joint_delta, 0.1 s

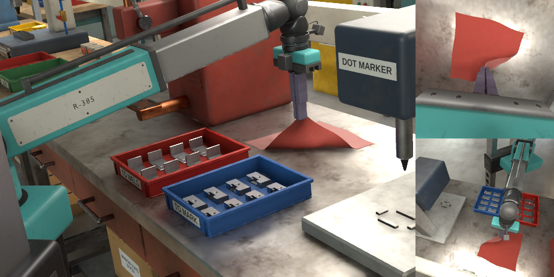R joints 46 99 259 0 -99 -2, 580 -555 89, 0 0 -100, -70 -71 0, 2. Torso joints 594. Camera -920 -771 601, 90 28 -34, 25 -96 -12

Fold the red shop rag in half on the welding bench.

R482503508504500438502
